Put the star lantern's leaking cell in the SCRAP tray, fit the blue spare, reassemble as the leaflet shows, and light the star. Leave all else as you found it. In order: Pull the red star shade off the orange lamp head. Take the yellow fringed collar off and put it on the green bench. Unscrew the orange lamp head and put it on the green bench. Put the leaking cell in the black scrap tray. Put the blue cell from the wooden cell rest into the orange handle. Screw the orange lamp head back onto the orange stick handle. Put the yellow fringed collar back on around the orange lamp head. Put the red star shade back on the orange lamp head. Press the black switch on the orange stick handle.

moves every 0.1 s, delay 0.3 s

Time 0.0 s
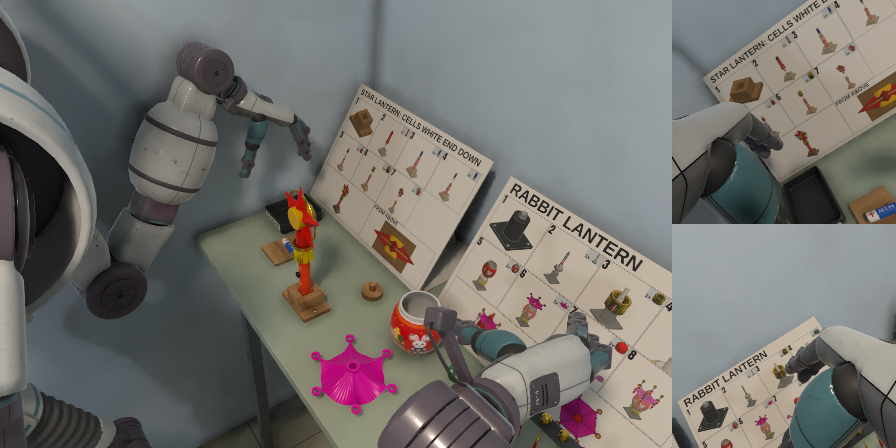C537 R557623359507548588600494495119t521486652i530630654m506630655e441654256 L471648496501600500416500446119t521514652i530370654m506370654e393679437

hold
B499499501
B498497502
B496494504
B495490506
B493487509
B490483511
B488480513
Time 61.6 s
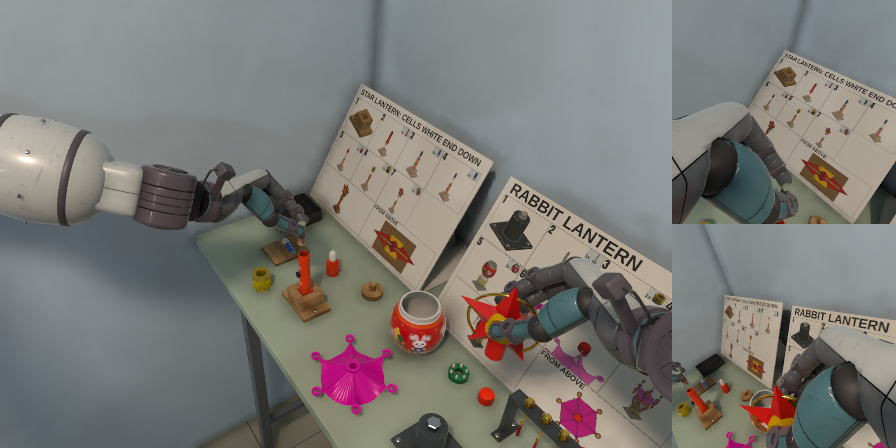C537 R555625366437570533546500589028t522532653i530580655m506580655e574607211 L486644440572570498495503400000t521457653i525428655m508446581e336576395

L499513547510512528500e552460512
L499512545511512528500e555467508
L499512545512512528500e552485505
L499514545511512529500e547504503
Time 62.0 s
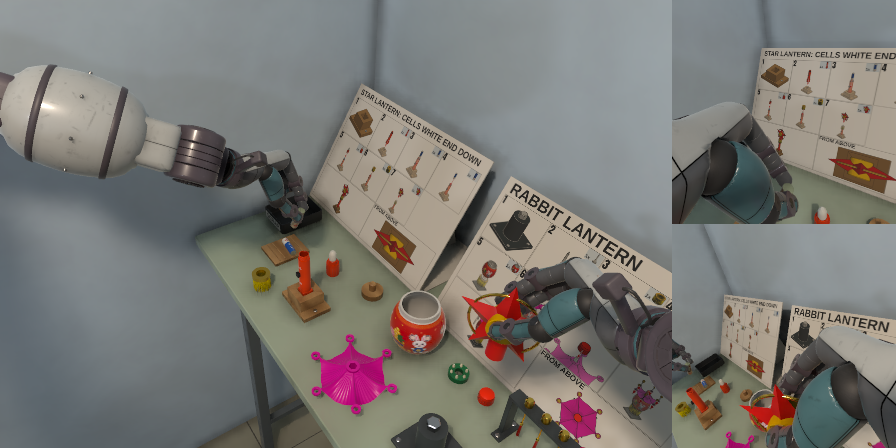C537 R556625366437571533546500589028t522532653i530580655m506580655e574607211 L485650459542591500475512404000t521457653i525428655m508445579e352559402

L499518544511512529500e548512502
L500518544511512528500e548518500
L500517544512512527500e550521497
L500520541511511526500e548531494
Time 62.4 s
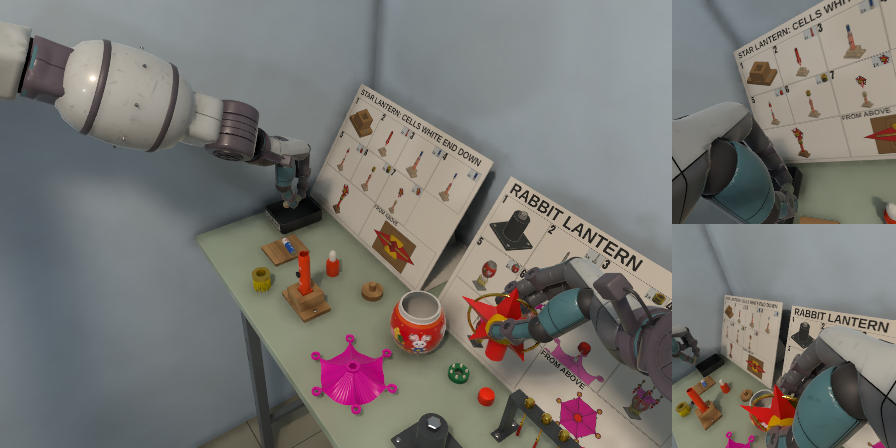C537 R556625366437571533546500589028t522532653i530580655m506580655e574607211 L483657481500599513451511413000t521457653i525428655m508445579e377553404

L500526534510510522500e546535491
L499535526508508517500e542537489
L499532515505505510500
L499526505
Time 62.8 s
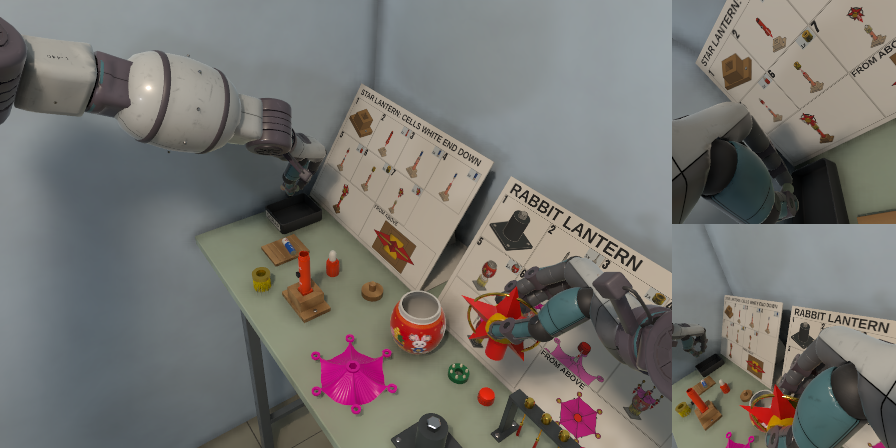C537 R556625366437571533546500589028t522532653i530580655m506580655e574607211 L482662497472592528437504423000t521457653i525428655m508445579e393560403

L499515500502500501500
hold
hold
hold
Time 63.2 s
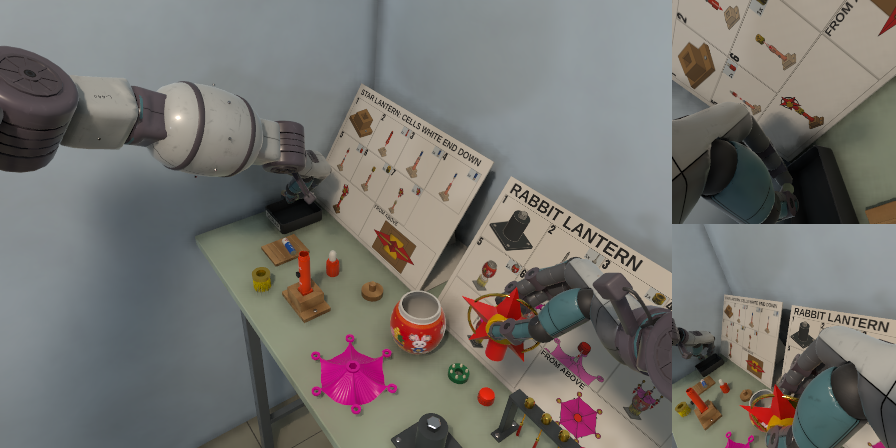C537 R556625366437570533546500589028t522532653i530580655m506580655e574607211 L481673503462586534432500426000t521457653i525428655m508445579e405572399

Lt502488496
hold
hold
L500501500
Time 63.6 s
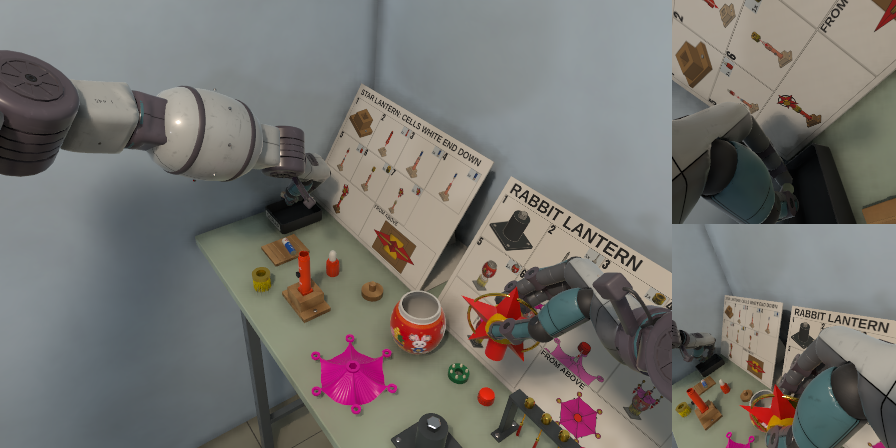C537 R556625366437570533546500589028t522532653i530580655m506580655e574607211 L481674503462586535432500426000t521457653i525428655m508445579e406573399

hold
hold
hold
L500508502
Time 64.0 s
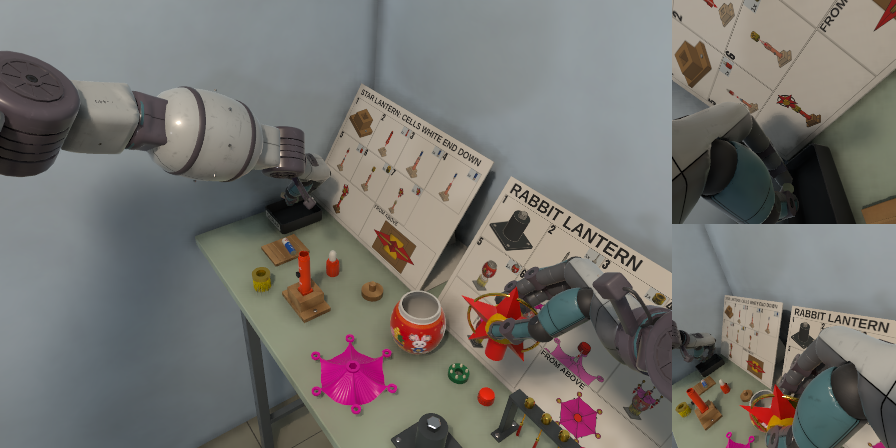C537 R556625366437570533546500589028t522532653i530580655m506580655e574607211 L481674503462586535432500426000t522457653i525428655m508445579e406574399

L500517503
L501523502
L501521502500500501500
L500516502
L500512500
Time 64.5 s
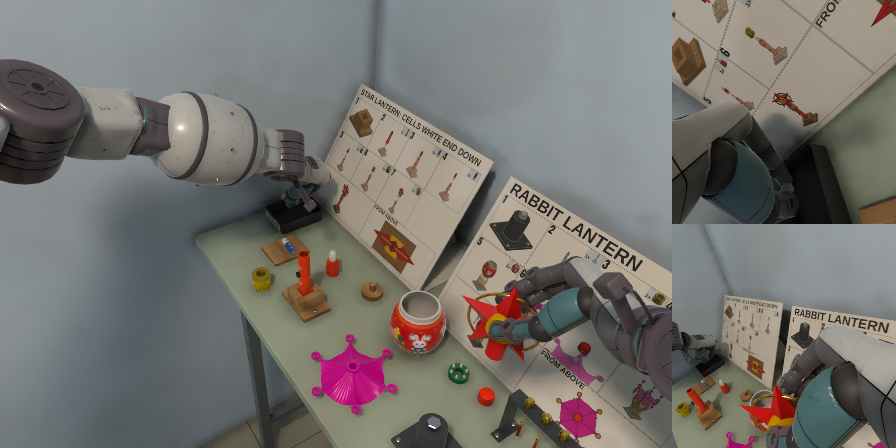C537 R556625366437571533546500589028t522532653i530580655m506580655e574607211 L481678503462586535432500426000t522457653i525428655m508445579e408577398

L499506500t502489497i501511496
hold
hold
hold
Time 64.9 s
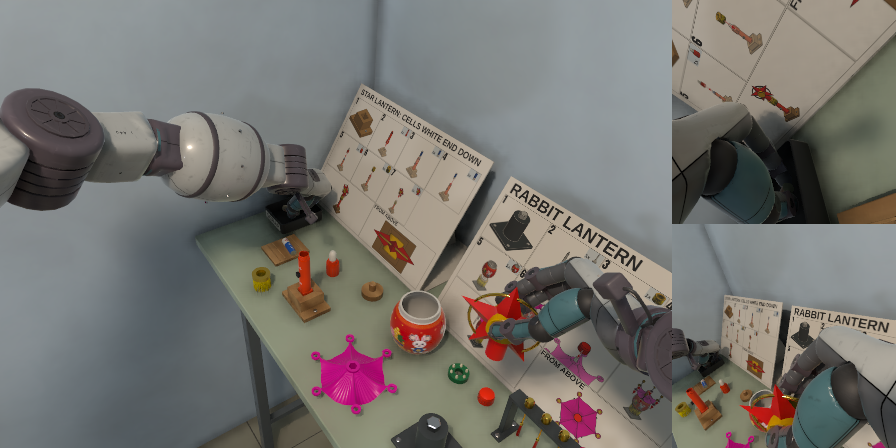C537 R556625366437571533546500589028t522532653i530580655m506580655e574607211 L481685504461586534432499426000t522457653i525428655m508445579e412584395

Lt502491498i501508498
Lt501497499i501503499
L500499500500499500500t500501500i500499500
hold
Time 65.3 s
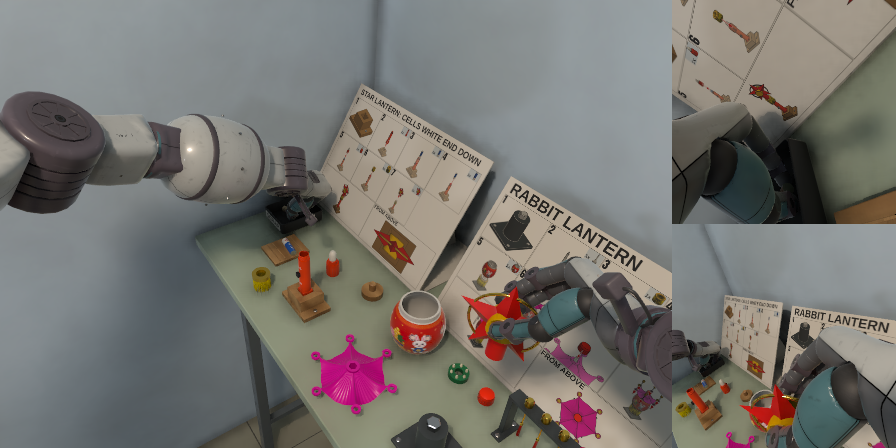C537 R556625366437570533546500589028t522532653i530580655m506580655e574607211 L481685504462586535432499426000t522457653i524428655m508445579e412584395

hold
L500500500500499500500t500501500i500499500
Lt500503500i499497500
Lt500507500i499492500m500501503
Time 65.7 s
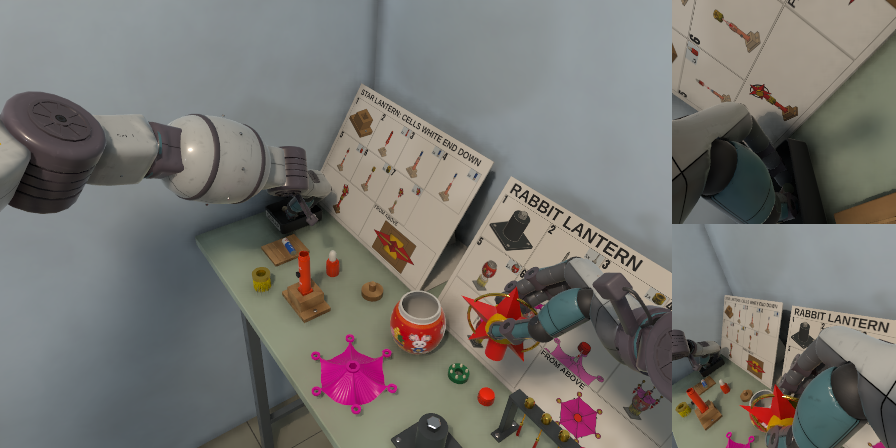C537 R556625366437570533546500589028t522532653i530580655m506580655e574607211 L481685504461586534433500426003t522459653i524427655m508445579e412584395

L500496500500501500500t500507500i499492500m500500505
L500491500500502500500t500504500m500503507
L500482501m500501508e491482508
L499478498499501499500m500499505e487477509
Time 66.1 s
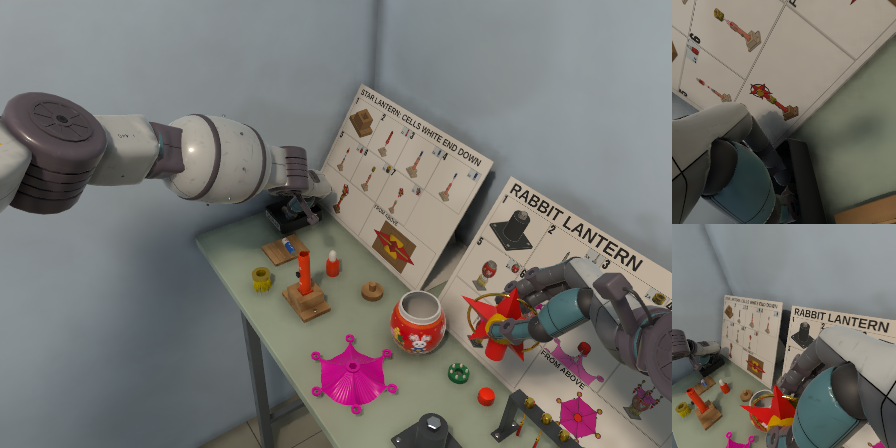C537 R556625366437570533546500589028t522532653i530580655m506580655e574607211 L481685504461586534434499425010t522464653i523421655m508445580e412584395

L498473489497502497500m500498505e473469513
L496472480494503494500m500500503e461465515
L495479477493503494500m500500503
L495490479494503495500m500500502
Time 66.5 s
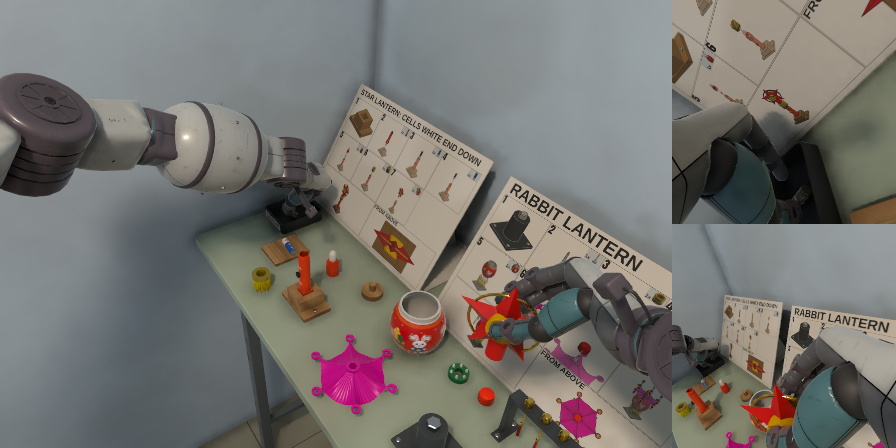C537 R556625366437570533546500589028t522532653i530580655m506580655e574607211 L481679504462586535432500427014t522466653i523417655m509446588e409578397

L498497488496502497500
L500500496
hold
hold
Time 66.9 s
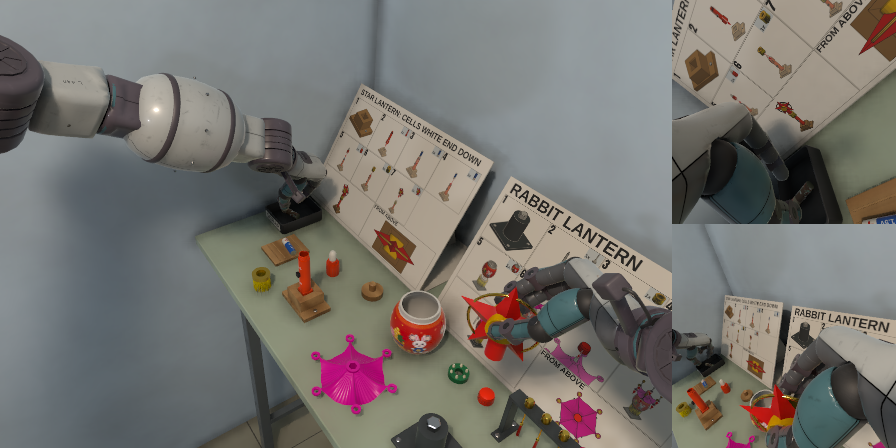C537 R555625366437570533546500589028t522532653i530580655m506580655e574607211 L480671495470590530429500430014t522466653i523417655m509446592e395567402

hold
hold
L499499500
hold
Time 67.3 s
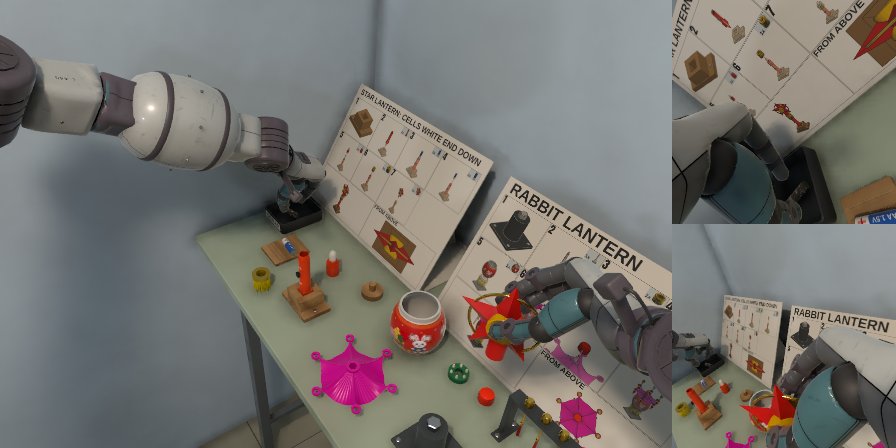C537 R556625366437570533546500589028t522532653i530580655m506580655e574607211 L480671495471591529428499430014t522466653i523417655m509446593e393567403

hold
hold
hold
Lt500502500i500498500
